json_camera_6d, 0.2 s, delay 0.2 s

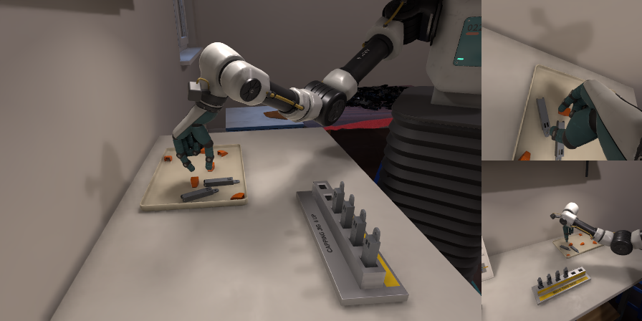R -94 10 634, 22 91 35, -93 9 37, 16, tips 15 25 124, 15 69 126, 7 44 74, -10 40 66, -22 39 60. Base. Camera 366, -4 -90 -44
{"arm": {"position": [-0.094, 0.010, 0.634], "rotation": [-0.306, 0.403, -0.863, -0.926, 0.087, 0.369], "gripper": 0.016, "thumb": [0.015, 0.025, 0.124], "index": [0.015, 0.069, 0.126], "middle": [0.007, 0.044, 0.074], "ring": [-0.010, 0.040, 0.066], "little": [-0.022, 0.039, 0.060]}, "base": [0.000, 0.000, 0.000]}

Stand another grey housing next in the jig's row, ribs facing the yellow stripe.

{"arm": {"position": [-0.095, 0.018, 0.643], "rotation": [0.316, 0.380, -0.869, -0.907, 0.389, -0.159], "gripper": 0.016, "thumb": [0.015, 0.025, 0.124], "index": [0.014, 0.068, 0.126], "middle": [0.006, 0.043, 0.074], "ring": [-0.010, 0.040, 0.066], "little": [-0.021, 0.039, 0.060]}, "base": [0.000, 0.000, 0.000]}
